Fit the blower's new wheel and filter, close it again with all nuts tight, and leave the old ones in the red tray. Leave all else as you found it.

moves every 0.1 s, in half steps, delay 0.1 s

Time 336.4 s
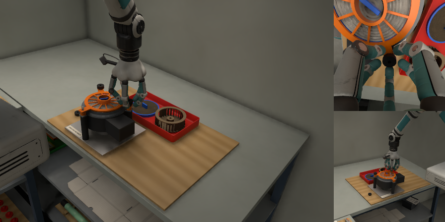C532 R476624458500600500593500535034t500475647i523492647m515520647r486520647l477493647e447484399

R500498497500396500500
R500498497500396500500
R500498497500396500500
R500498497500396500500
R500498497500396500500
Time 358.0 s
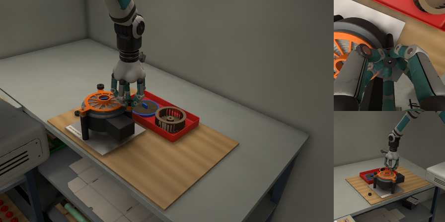C532 R476625458500600499526499403019t500484645i515492646m512514645r487511645l484496645e447484399

R502496496502530499500r513485488
R501496494502546499500
R501496494500546500500m482489488r514485488l521494488
R502496496500532500500
R501496494500522500500t500509495m481490488l512506493
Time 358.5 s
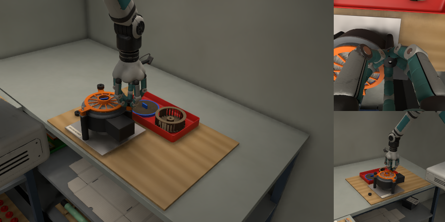C532 R477625458500600500495500400019t500485645i514492645m513514646r488514646l491486643e447484399

R501496494500520500500t500507496i488519489m481489488r512482487l510515492
R501496494500522500500
R499498496500520500500t500507496m480489488r512480487l512511491
R498498494500516500500m479490487l514510490
hold
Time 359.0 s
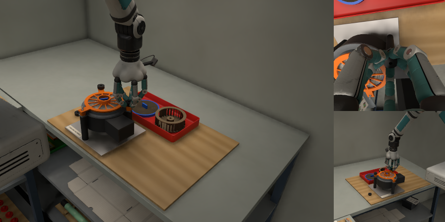C532 R477625458500600499477499403020t500486644i513492645m514514646r489518647l489490644e447484399

Rt500509494i493517492r510477486l513512491
R499498496
Rt500508495i492515492m479489487r511479487l513508491
Rt500504498i496505497m491494495r505489495l507503496
Rt500499500i500499500m500499500r500499500l500499500
Ri501500500m500501500r500501500
Rt500499500r499501500l499500500
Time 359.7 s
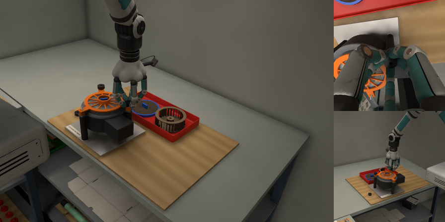C532 R476625458500600499476499403022t500485644i514491645m515514646r489518647l488489644e447484399

Ri501501500m499501500
Rt500499500i502501500m500502500r499500500l499500500
Rt500495500i507499500m502505499r497503499l495500500
Rt500491501i512499500m502509499r494505499l490500501
Rt500491502i510500501m501507500r496503500l490502502
Rt500493502m500503501r498501500l492502502
